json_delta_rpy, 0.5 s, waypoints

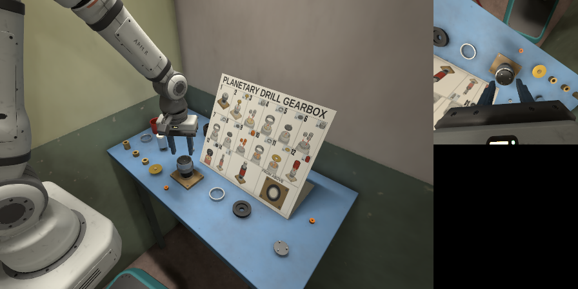R 448 -90 120, 1 -1 -100, -41 91 -1, 45. Base. Camera 35 -482 593, 66 42 -63, 51 -86 -3

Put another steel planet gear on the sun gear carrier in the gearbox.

{"arm": {"position": {"x": 82.3, "y": 68.6, "z": -25.0}, "rotation": {"roll": 0.1, "pitch": -0.1, "yaw": 16.3}, "grip": 0.22}, "base": {"forward": 0.2, "left": 0.0, "turn_left": 0.0}}
